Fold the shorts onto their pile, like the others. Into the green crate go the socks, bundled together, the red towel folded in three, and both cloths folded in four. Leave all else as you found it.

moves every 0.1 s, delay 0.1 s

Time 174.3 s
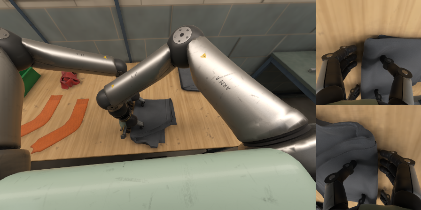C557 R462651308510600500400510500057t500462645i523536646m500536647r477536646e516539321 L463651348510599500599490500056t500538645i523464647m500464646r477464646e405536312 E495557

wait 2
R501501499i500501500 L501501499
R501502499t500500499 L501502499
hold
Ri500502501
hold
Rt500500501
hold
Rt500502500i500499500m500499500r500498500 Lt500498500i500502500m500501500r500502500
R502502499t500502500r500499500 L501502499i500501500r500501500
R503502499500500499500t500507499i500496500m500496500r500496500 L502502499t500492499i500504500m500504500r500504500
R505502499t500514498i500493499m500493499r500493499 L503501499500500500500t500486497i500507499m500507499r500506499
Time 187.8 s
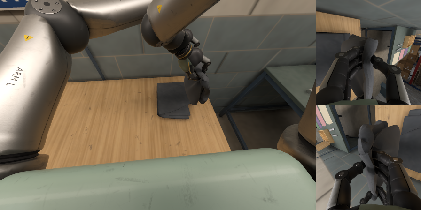C557 R545583349566573517425567500008t500489643i523511645m500514646r477513646e538481294 L544583389566573517575433500006t500510643i523490646m500486646r477490645e445526316 E495557

hold
hold
hold
hold
hold
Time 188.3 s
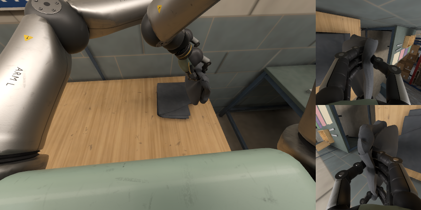C557 R545583349566573517425567500008t500489643i523511645m500514646r477513646e538481294 L544583389566573517575433500006t500510643i523490646m500486646r477490645e445526316 E495557

hold
hold
hold
hold
hold
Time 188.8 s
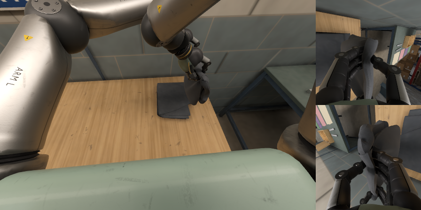C557 R545583349566573517425567500008t500489643i523511645m500514646r477513646e538481294 L544583389566573517575433500006t500510643i523490646m500486646r477490645e445526316 E495557

hold
hold
hold
hold
hold
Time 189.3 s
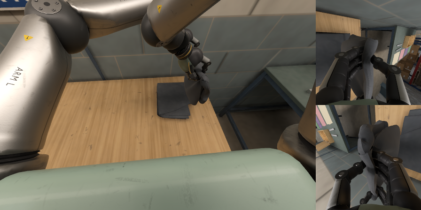C557 R545583349566573517425567500008t500489643i523511645m500514646r477513646e538481294 L544583389566573517575433500006t500510643i523490646m500486646r477490645e445526316 E495557

hold
hold
hold
hold
hold
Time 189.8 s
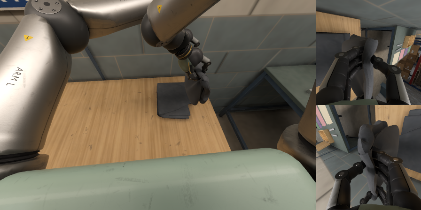C557 R545583349566573517425567500008t500489643i523511645m500514646r477513646e538481294 L544583389566573517575433500006t500510643i523490646m500486646r477490645e445526316 E495557

hold
hold
hold
hold
hold
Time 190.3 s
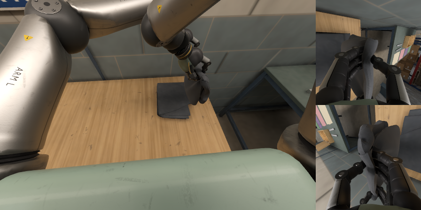C557 R545583349566573517425567500008t500489643i523511645m500514646r477513646e538481294 L544583389566573517575433500006t500510643i523490646m500486646r477490645e445526316 E495557

hold
hold
hold
hold
hold
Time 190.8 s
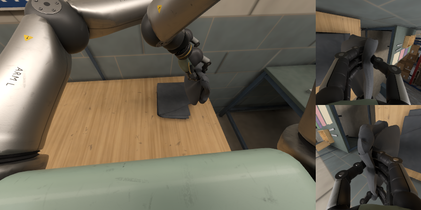C557 R545583349566573517425567500008t500489643i523511645m500514646r477513646e538481294 L544583389566573517575433500006t500510643i523490646m500486646r477490645e445526316 E495557

hold
hold
hold
R504499499500500499500 L504499499501499499500
R510498499500499497500 L510498499501499497500
R518497499500499495500 L517497500500499495500
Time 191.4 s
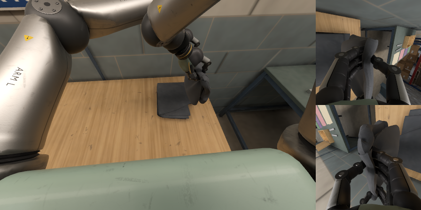C557 R546583349566573517426567500008t500489643i523511645m500514646r477513646e539481294 L545583389566573518574433500006t500510643i523490646m500486646r477490645e446526317 E495557

R524497499501499493500 L522497500501498494500
R527498498501498492500 L526499500502497492500
R526501498500498492500e506507512 L525501500501497492500
R522508498500499494500e513512519 L522508499501498495500
R518516497e515514521 L518516499502498498500
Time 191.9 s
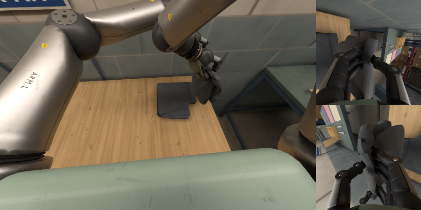C557 R558582350573565519434575498008t500489643i523511645m500514646r477513646e541482296 L557582389573565520566425502006t500510643i523490646m500486646r477490645e450532318 E495557

R511522497e510516520 L510522499
R503525497501500500500 L502524499501499500500
R493524497501500501500 L493525499501499501500
R487523497 L486524498501499502500
R483523497500499501500 L481523498
